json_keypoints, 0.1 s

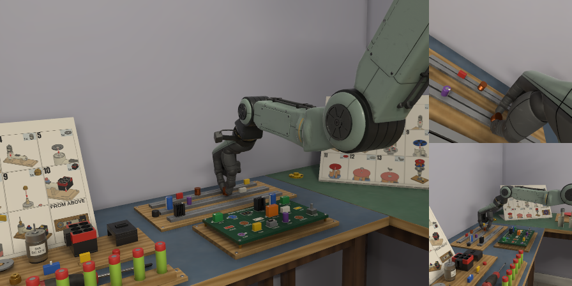R 695 -359 793, 6 -3 -100, 86 -51 6, 4, tips 19 38 148, 21 70 150, 8 52 87, -13 49 77. Base. Camera 130 513 1104, 56 -81 -18, -83 -56 -4
{"arm": {"points": [688.0, -355.5, 913.1, 684.7, -352.7, 792.6, 705.1, -364.8, 794.1], "thumb": [19.2, 38.4, 148.4], "index": [21.5, 70.0, 149.8], "middle": [7.6, 52.3, 86.8], "ring": [-13.4, 48.7, 76.7]}, "base": [0.0, 0.0, 0.000]}

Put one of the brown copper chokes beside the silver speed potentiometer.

{"arm": {"points": [678.3, -352.9, 932.0, 676.7, -351.1, 811.6, 693.9, -361.3, 812.9], "thumb": [20.3, 51.4, 145.0], "index": [23.2, 59.2, 146.3], "middle": [7.6, 52.3, 83.0], "ring": [-13.4, 48.6, 73.4]}}
